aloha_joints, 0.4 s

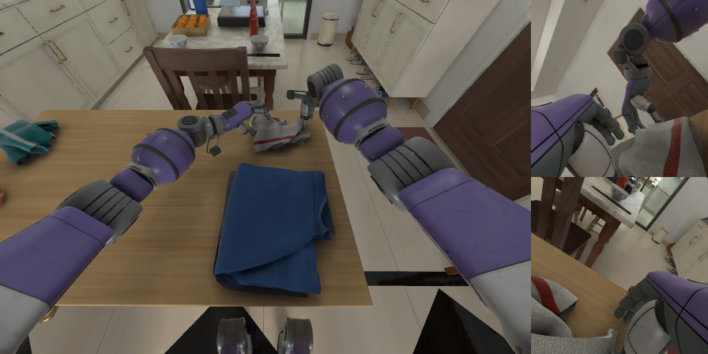R joints 92 11 -42 48 23 -63 30, 741 -142 784, 0 0 -100, 100 -10 0, 46, tips 15 16 124, 21 77 125, 4 78 125, -12 78 122. L joints 79 21 -47 54 133 -38 -93, 688 15 812, 39 -62 -68, -36 58 -73, 52, tips 15 -13 124, 21 -80 125, 4 -80 125, -13 -81 122. Torso joints 346. Base. Head 0 54. Camera 182 0 1215, 58 0 -81, 0 -100 0
[1.385, 0.359, -0.815, 0.936, 2.329, -0.660, -1.624, 0.54, 0.015, -0.013, 0.124, 0.021, -0.080, 0.125, 0.004, -0.080, 0.125, -0.013, -0.081, 0.122, 1.608, 0.193, -0.738, 0.833, 0.409, -1.093, 0.527, 0.48, 0.015, 0.016, 0.124, 0.021, 0.077, 0.125, 0.004, 0.078, 0.125, -0.012, 0.078, 0.122, 0.346, 0.000, 0.000, 0.000, 0.000, 0.951]

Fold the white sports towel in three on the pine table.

[1.387, 0.359, -0.820, 0.938, 2.322, -0.656, -1.616, 0.54, 0.015, -0.014, 0.125, 0.021, -0.081, 0.125, 0.004, -0.080, 0.125, -0.013, -0.081, 0.122, 1.605, 0.193, -0.738, 0.829, 0.408, -1.088, 0.527, 0.48, 0.015, 0.016, 0.124, 0.021, 0.078, 0.125, 0.004, 0.078, 0.125, -0.012, 0.079, 0.122, 0.346, 0.000, 0.000, 0.000, -0.001, 0.951]
